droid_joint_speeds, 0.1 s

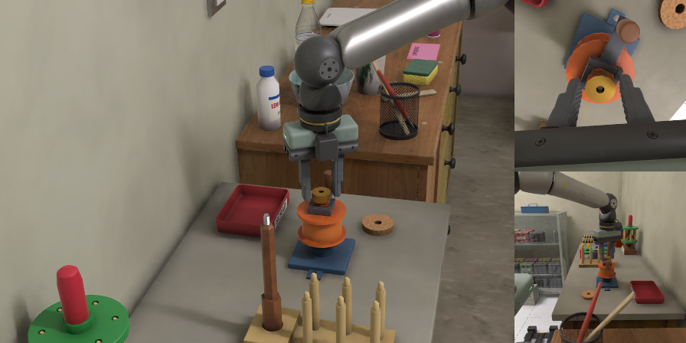R joints 47 39 75 98 -40 74 -82, 535 34 891, 0 0 -100, -88 -48 0, 40. Torso joints 345. Camera 293 1104 1518, 27 -84 -47, -96 -28 -5

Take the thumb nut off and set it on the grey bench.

[-0.26, -0.32, -0.54, -0.05, 0.44, -0.17, 1.77, 0.64, -0.001]
